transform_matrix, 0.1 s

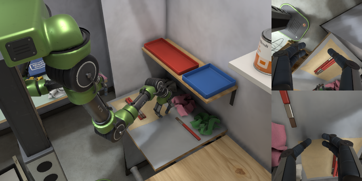R 544 -31 953, -7 0 -100, -100 -2 7, 28, tips 0 -23 146, 12 22 146, -12 21 147. L 292 225 1002, 8 -1 -100, 83 56 6, 59, tips 0 39 145, 12 -38 147, -12 -38 147. Base. Camera -50 -884 1997, 35 68 -64, 86 -50 -7
right matrix: 0.025 -0.997 -0.066 0.544 -1.000 -0.025 0.002 -0.031 -0.003 0.066 -0.998 0.953; gripper: 0.028; thumb: 0.000 -0.023 0.146; index: 0.012 0.022 0.146; middle: -0.012 0.021 0.147
left matrix: -0.555 0.828 0.082 0.292 0.830 0.557 -0.009 0.225 -0.053 0.064 -0.997 1.002; gripper: 0.059; thumb: 0.000 0.039 0.145; index: 0.012 -0.038 0.147; middle: -0.012 -0.038 0.147
base: 0.000 0.000 0.000

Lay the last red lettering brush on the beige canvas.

right matrix: 0.026 -0.999 -0.018 0.565 -1.000 -0.026 -0.004 -0.077 0.003 0.019 -1.000 0.949; index: 0.012 0.022 0.147; middle: -0.012 0.022 0.147
left matrix: -0.555 0.828 0.083 0.292 0.830 0.557 -0.008 0.225 -0.053 0.064 -0.997 1.002; gripper: 0.060
